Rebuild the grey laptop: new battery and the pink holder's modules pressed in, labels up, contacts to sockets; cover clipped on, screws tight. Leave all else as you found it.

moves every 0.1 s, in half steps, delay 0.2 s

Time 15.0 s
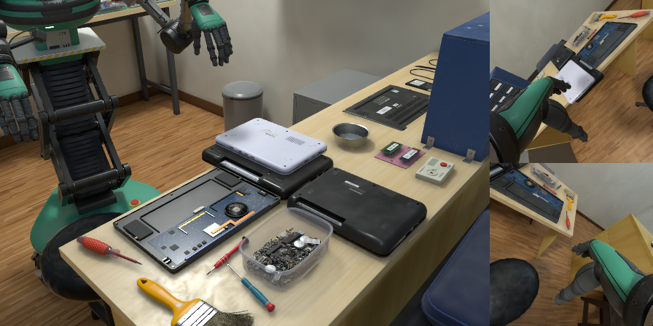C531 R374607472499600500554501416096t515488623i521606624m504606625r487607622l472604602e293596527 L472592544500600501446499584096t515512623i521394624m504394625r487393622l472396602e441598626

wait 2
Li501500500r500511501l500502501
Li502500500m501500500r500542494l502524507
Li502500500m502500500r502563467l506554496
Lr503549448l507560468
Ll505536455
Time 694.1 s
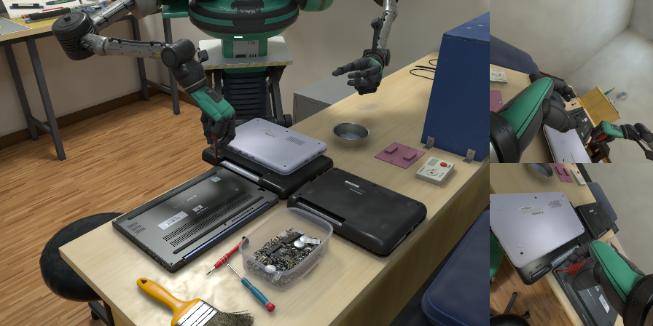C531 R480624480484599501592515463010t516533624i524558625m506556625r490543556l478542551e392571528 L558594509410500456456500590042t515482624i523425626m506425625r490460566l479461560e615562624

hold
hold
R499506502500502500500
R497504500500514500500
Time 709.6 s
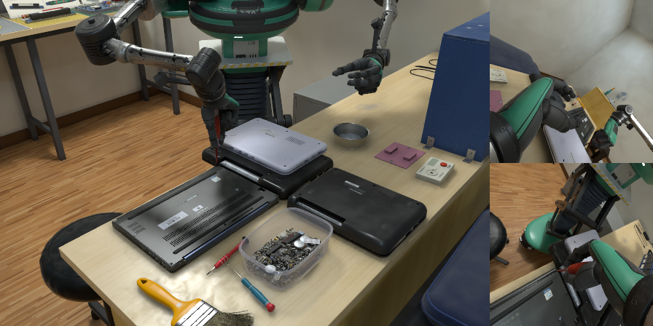C531 R480624481502599486526513596010t516533624i525558625m507556625r490543556l478542551e412570512 L558595509410500456456500590042t515482624i523425626m506425625r490460566l479461560e615562624

R500504500501578498500
R500504500500564500500
R500504500500544500500
hold
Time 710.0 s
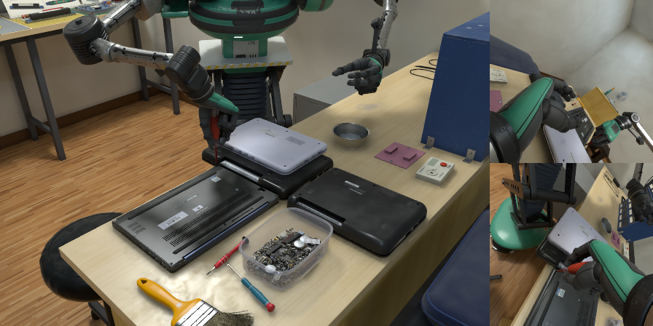C531 R480624481494599487575513565010t516532624i525558625m507556625r490543556l478542551e403571518 L558594509410500456456500590042t515482624i523425626m506425625r490460566l479461560e615562624

hold
hold
R498504499500508500500
R498504499500522500500
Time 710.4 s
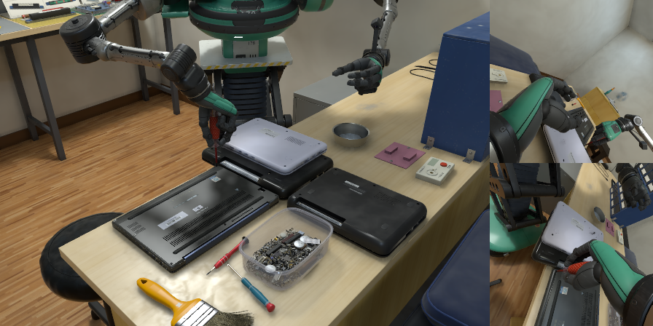C531 R480624481493599488583513555010t516532624i525558625m507556625r490543556l478542551e400571521 L558595509410500456456500590042t515482624i523425626m506425625r490460566l479461560e615562624

R498504499500538500500t503516495i497491497
R498504499500554500500
R500504497500566500500
R500504497500578500500
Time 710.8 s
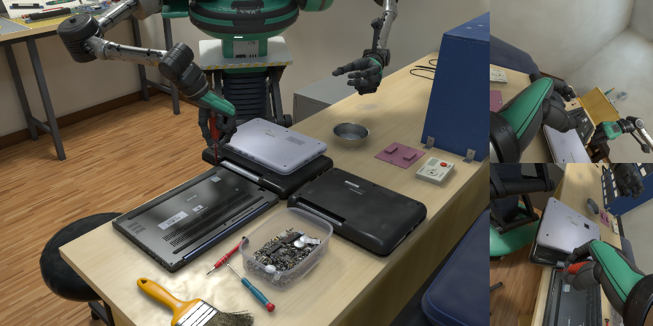C531 R480624481490599489592513537010t516533624i524558625m507556625r490543556l478542551e398571522 L558594509410500456456500590042t515482624i523425626m506425625r490460566l479461560e615562624

R498504499501586498500
R498504499501586498500
R500504497500576500500
R500506497500564500500
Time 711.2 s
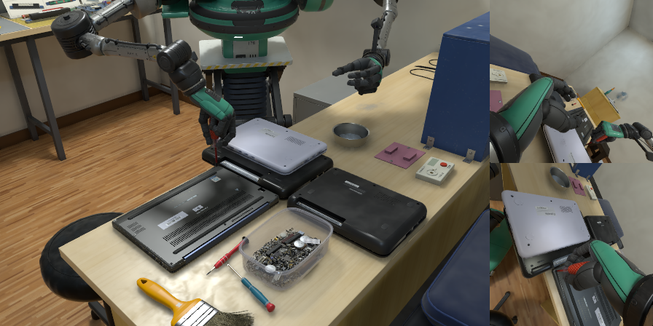C531 R480624480486599496598513482010t516533624i524558625m506556625r490543556l478542551e392570528 L558594509410500456456500590042t515482624i523425626m506425625r490460566l479461560e615562624

R500504500500544500500
R500504500500522500500
hold
hold
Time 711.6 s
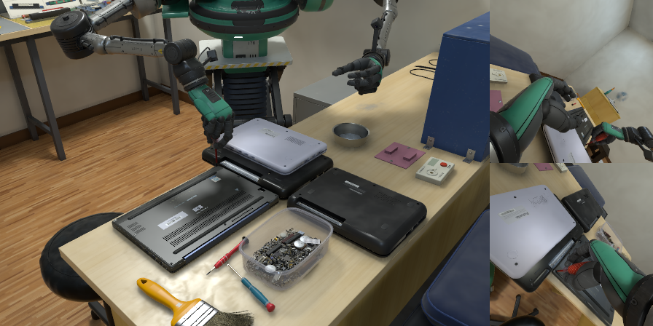C531 R480624480486599502583513446010t516532624i524558625m506556625r490543556l478542551e391571530 L558594509410500456456500590042t515482624i523425626m506425625r490460566l479461560e615562624

R500504500500502500500
R500504500500514500500
R497504500500530500500
R497504500501546498500
R498504499500558500500
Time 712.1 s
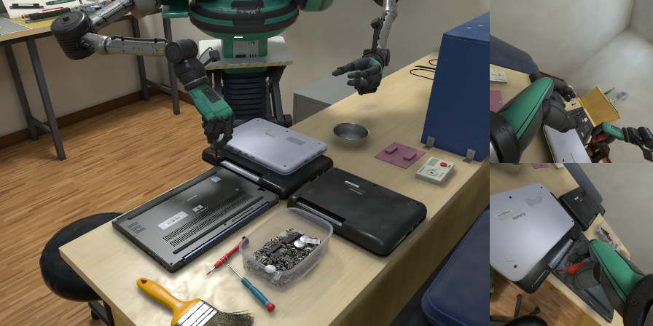C531 R480624480486599503580513442010t516532624i524558625m506556625r490543556l478542551e391571530 L558594509410500456456500590042t515482624i523425626m506425625r490460566l479461560e615562624

R497504500502570501500
R497504500502580501500
R497504500500584500500
R497504500500582500500
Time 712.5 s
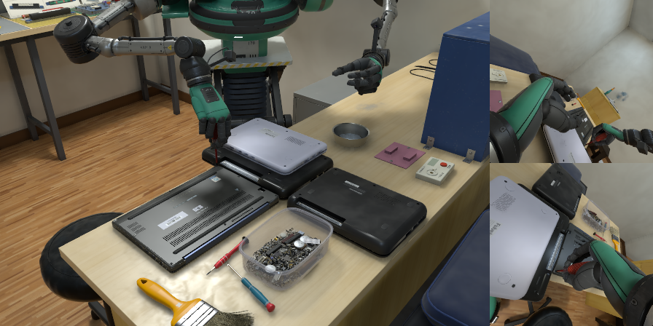C531 R479624480488599508551513415010t516533624i524558625m506556625r490543556l478542551e393574529 L558594509410500456456500590042t515482624i523425626m506425625r490460566l479461560e615562624

R497504500500572500500
R499504502502558501500
R499504502502534501500
Rt501516495m500497499
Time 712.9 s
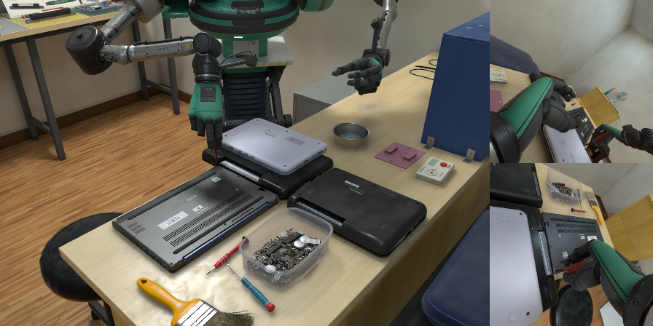C531 R479624480495599513498513401010t516532624i524558625m506556625r490543556l478542551e401581525 L558594509410500456456500590042t515482624i523425626m506425625r490460566l479461560e615562624

hold
hold
R500496500
R500490500500492500500
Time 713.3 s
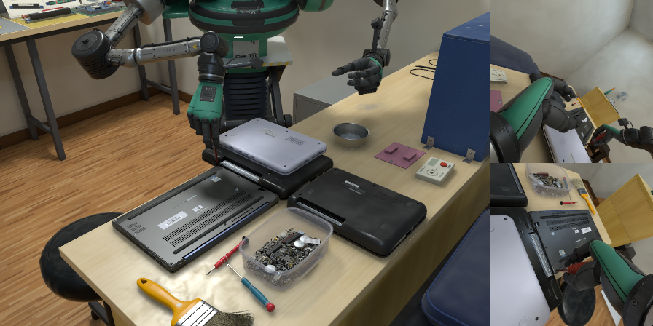C531 R479624481497599514483513402010t516533624i524558625m506556625r490543556l478542551e404583524 L558594509410500456456500590042t515482624i523425626m506425625r490460566l479461560e615562624

R503490500500458500500
R502494501502418501500
R502498501500398500500e447458524
R502498501500394500500
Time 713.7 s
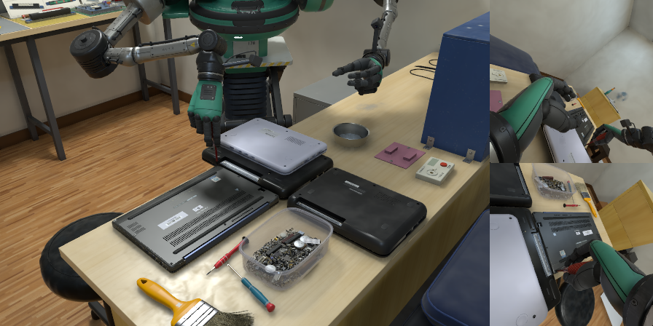C531 R479623481495599514495514401010t516533624i524558625m507557625r490543556l478542551e402581525 L558595508410500456456500590042t515482624i523425626m506425625r490460566l479461560e615562624

R504498501500392500500
R504498501500392497500
R503498500500394497500
R502498501501394498500
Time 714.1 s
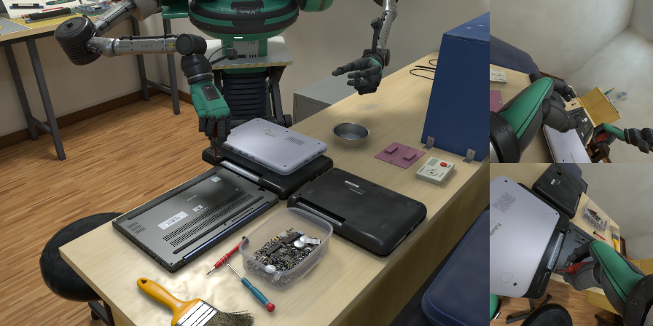C531 R480623481485599507564515425010t516533624i524558625m507557625r490543556l478542551e393574529 L558594509410500456456500590042t515482624i523425626m506425625r490460566l479461560e615562624

R502498501501394498500
R502498501501394498500
R502498501500394500500
R502498504500392500500e544500461
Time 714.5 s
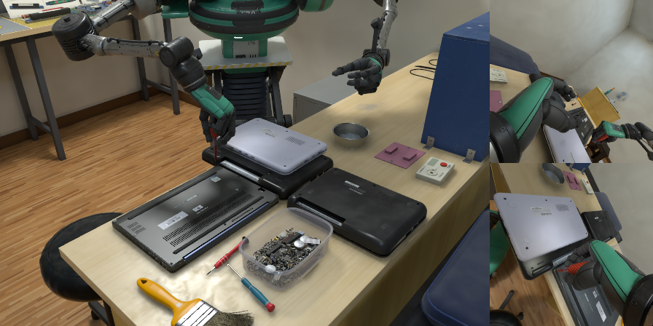C531 R480623481484599495598515491010t516533624i524558625m507557625r490543556l478542551e393572527 L558594509410500456456500590042t515482624i523425626m506425625r490460566l479461560e615562624

R500498503501392498500
R499498502501394498500
R497502503500394500500
R497500500499394502500
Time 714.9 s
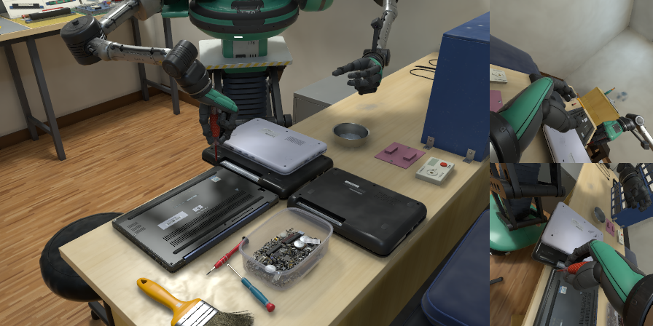C531 R480622481493599486577515563010t516533624i524558625m507557625r490543556l478542551e402572520 L558594508410500456456500590042t515482624i523425626m506425625r490460566l479461560e615562624

R497500500500394503500e553486463
R497502500500400503500e545468464
R497500500500436503500
hold
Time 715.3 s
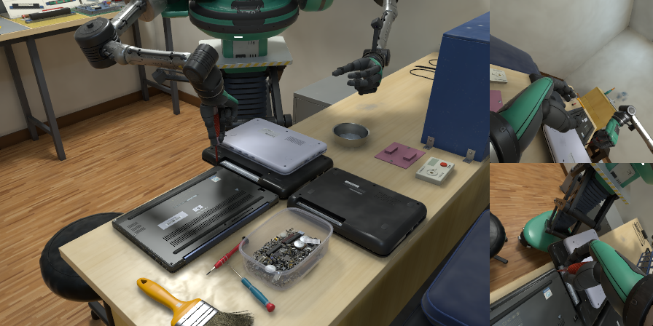C531 R480623481506599485511514598010t516533624i524558625m507557625r490543556l478542551e413571512 L558595508410500456456500590042t515482624i523425626m506425625r490460566l479461560e615562624

hold
R500500500500500500500
R500500500
hold
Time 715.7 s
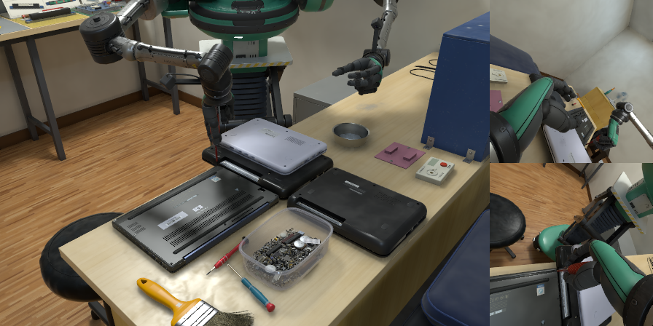C531 R480623481509599487483514598010t516533624i524558625m507557625r490543556l478542551e416568509 L558595509410500456456500590042t515482624i523425626m506425625r490460566l479461560e615562624

hold
R500504500
R500508500
R500506500
hold
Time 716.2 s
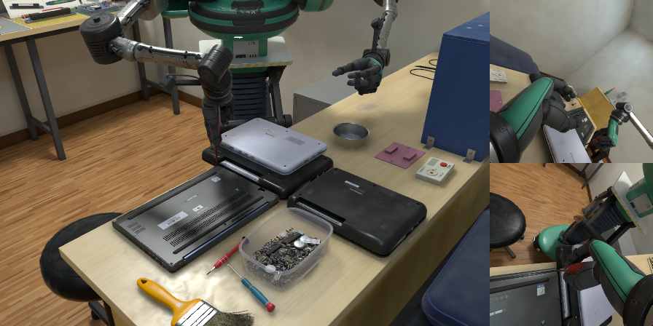C531 R480623481509599487483514598010t516533624i524558625m507557625r490543556l478542551e416568509 L558594508410500456456500590042t515482624i523425626m506425625r490460566l479461560e615562624

hold
R500502500500508500500
R500502500500520500500
R500502500500536500500
R501502498500550500500
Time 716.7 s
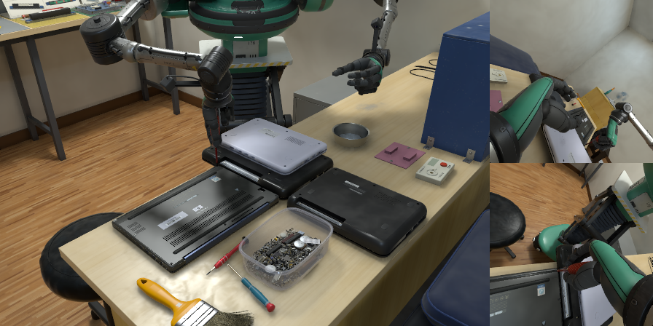C531 R480624481508599487485514598010t516533624i524558625m507557625r490543556l478542551e416569509 L558595509410500456456500590042t515482624i523425626m506425625r490460566l479461560e615562624

R501504498500564500500
R502504501498580499500t501516495i498491497m499496498
R500504500498588499500
R501504498500588500500
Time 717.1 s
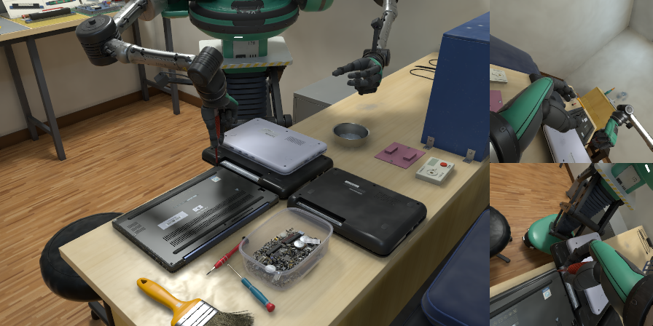C531 R480624481503599485518514597010t516533624i524558625m507557625r490543556l478542551e412570512 L558594509410500456456500590042t515482624i523425626m506425625r490460566l479461560e615562624

R501502498501578498500
R501504498501564498500
R500504500498544499500
hold
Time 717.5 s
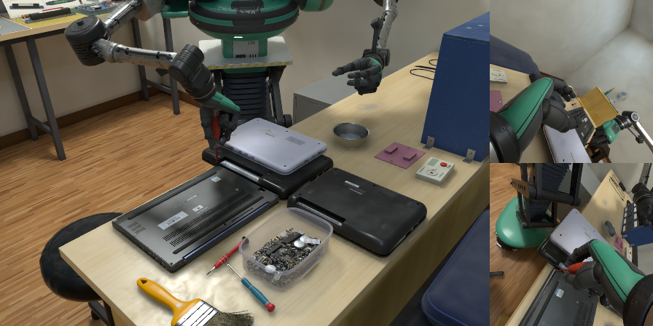C531 R480624481494599485571515569010t515533624i524558625m505556625r490543556l478542551e403572518 L558595509410500456456500590042t515482624i523425626m506425625r490460566l479461560e615562624

hold
hold
R500504500503508500500
R498504499502522501500
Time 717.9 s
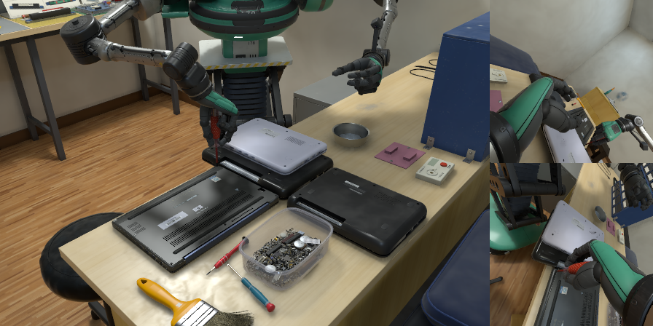C531 R480624481491599486583515554010t515533624i524558625m505556625r490543556l478542551e400572521 L558594509410500456456500590042t515482624i523425626m506425625r490460566l479461560e615562624

R498504499500538500500
R498502499500552500500
R498504499500566500500
R500504497500580500500
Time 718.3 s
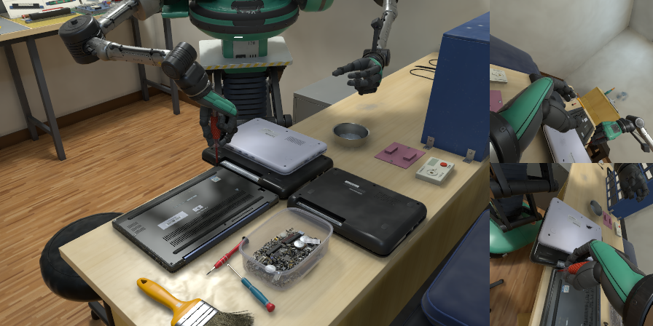C531 R480624481489599488590515542010t515533624i524558625m505556625r490543556l478542551e398572522 L558595509410500456456500590042t515482624i523425626m506425625r490460566l479461560e615562624

R500504497500586500500
R500504497500584500500
R500504497500576500500
R500504497500564500500
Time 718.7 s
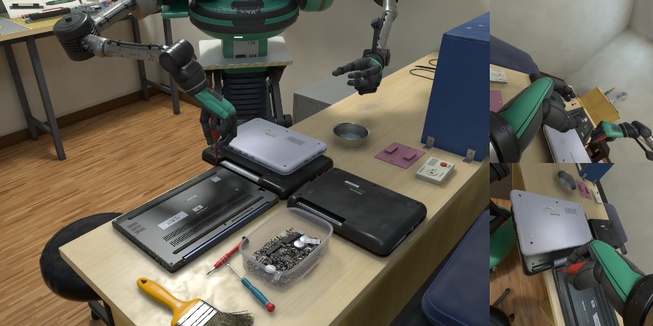C531 R480624481484599495598515490010t515533624i524558625m505556625r490543556l478542551e393571527 L558594509410500456456500590042t515482624i523425626m506425625r490460566l479461560e615562624

R500504497500544500500
R498504499500522500500
hold
hold
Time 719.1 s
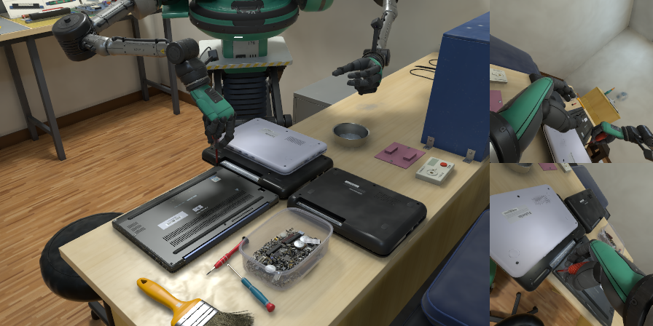C531 R480624480484599503584515448010t515533624i524558625m505556625r490543556l478542551e392572529 L558594509410500456456500590042t515482624i523425626m506425625r490460566l479461560e615562624

R500504500500502500500
R498504499500514500500
R498504499500530500500
R497504500502546501500
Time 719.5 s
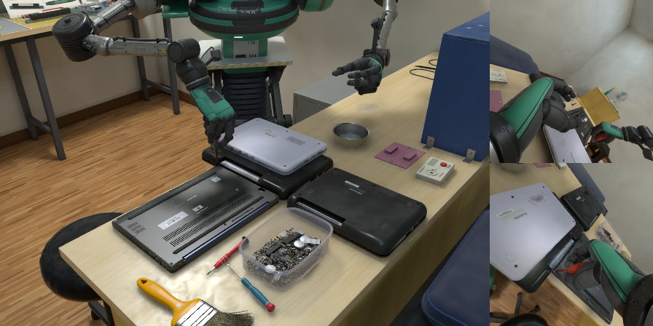C531 R480624480484599503582515444010t515533624i524558625m505556625r490543556l478542551e392572529 L558594509410500456456500590042t515482624i523425626m506425625r490460566l479461560e615562624

R497504500502558501500
R496506499500572500500
R496504499500580500500
R496504499500584500500
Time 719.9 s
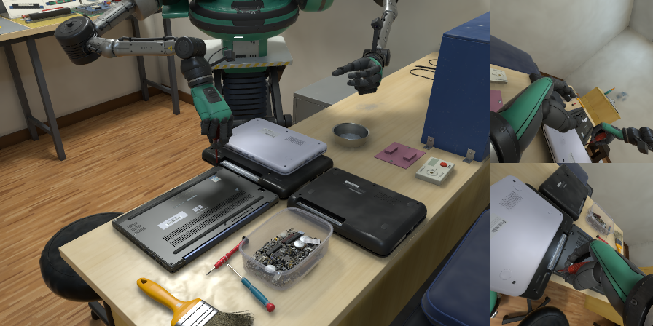C531 R480624480486599509557516419010t515533624i524558626m505556625r490543556l478542551e394574528 L558595509410500456456500590042t515482624i523425626m506425625r490460566l479461560e615562624

R496504499502584501500
R497504500502574501500
R497504500500556503500
R499504502499532502500
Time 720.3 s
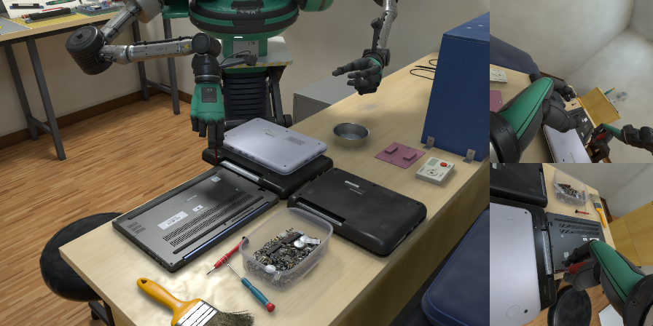C531 R480624480494599516502516401010t515533624i524558626m505556625r490543556l478542551e400580526 L558594509410500456456500590042t515482624i523425626m506425625r490460566l479461560e615562624

hold
hold
hold
R500496500
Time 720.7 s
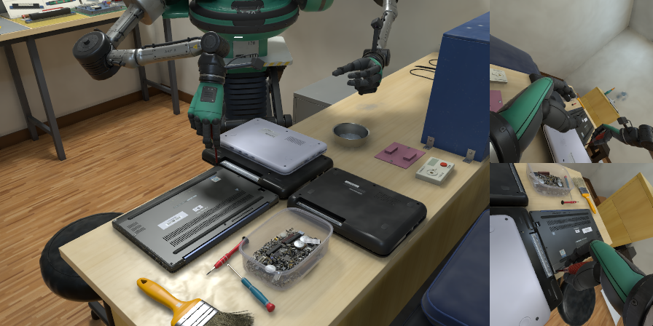C531 R480624480496599516483515403010t515533624i524558626m505556625r490543556l478542551e404583524 L558594509410500456456500590042t515482624i523425626m506425625r490460566l479461560e615562624

R500490500502494501500
R500490500500458500500
R502494501501418498500
R502498504501398498500e444460524
R503498503501394498500i498490496m501497499
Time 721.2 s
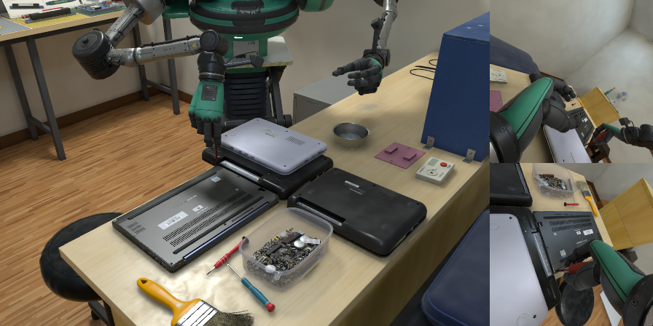C531 R480623480494599516495516401010t515533624i524558626m505557625r490543556l478542551e403582524 L558595508410500456456500590042t515482624i523425626m506425625r490460566l479461560e615562624

R502498501501394498500
R502498501500392497500
R500498503500392497500
R500498503500394497500
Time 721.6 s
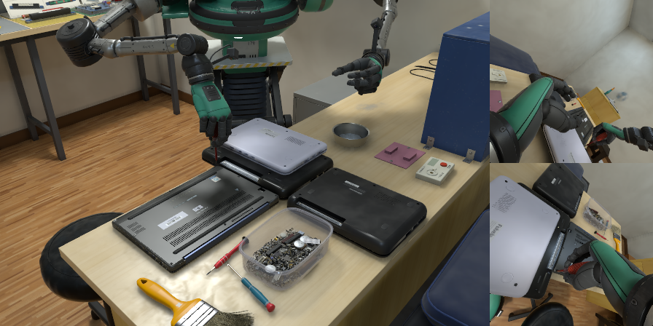C531 R480623481484598509563517425010t515533624i524558625m506557625r490543556l478542551e394575528 L558594509410500456456500590042t515482624i523425626m506425625r490460566l479461560e615562624

R502498501501394498500
R502498501501392498500
R502498501503392497500
R499498502501394498500e544500461
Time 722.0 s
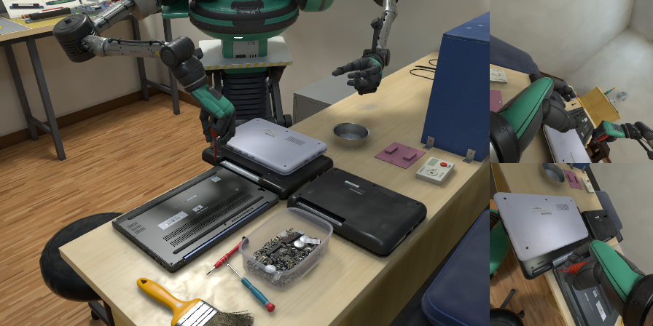C531 R480623481483598496598517491010t515533624i524558625m506557625r490543556l478542551e394572527 L558594509410500456456500590042t515482624i523425626m506425625r490460566l479461560e615562624

R499498502501394498500
R499498502502394501500
R499500502502394501500
R497500500502394501500
